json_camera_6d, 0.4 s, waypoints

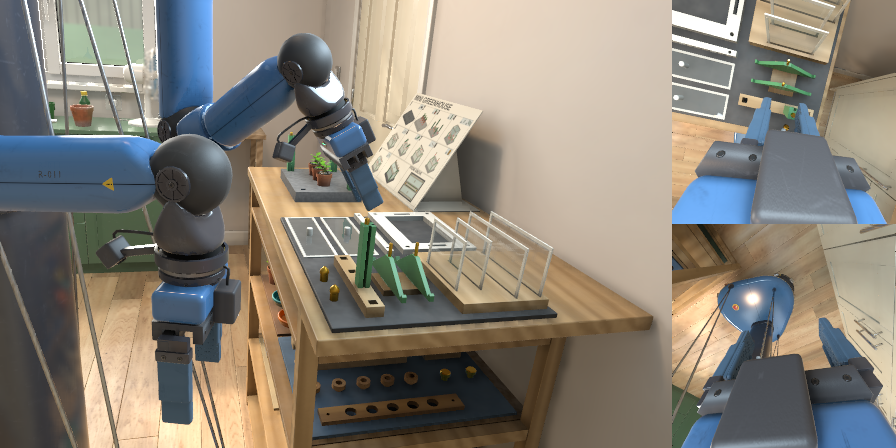R -152 165 551, -8 94 33, -5 33 -94, 94. L 48 -45 807, 41 80 45, 31 34 -89, 37. Base. Camera 393, 8 -94 -33
{"right": {"position": [-0.152, 0.165, 0.551], "rotation": [0.996, 0.090, -0.022, -0.050, 0.325, -0.944], "gripper": 0.094}, "left": {"position": [0.048, -0.045, 0.807], "rotation": [0.861, -0.499, 0.103, 0.306, 0.344, -0.888], "gripper": 0.037}, "base": [0.000, 0.000, 0.000]}

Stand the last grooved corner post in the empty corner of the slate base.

{"right": {"position": [-0.152, 0.165, 0.552], "rotation": [0.996, 0.089, -0.022, -0.050, 0.325, -0.944], "gripper": 0.094}, "left": {"position": [0.048, -0.028, 0.788], "rotation": [0.873, -0.484, 0.055, 0.244, 0.339, -0.909], "gripper": 0.037}, "base": [0.000, 0.000, 0.000]}
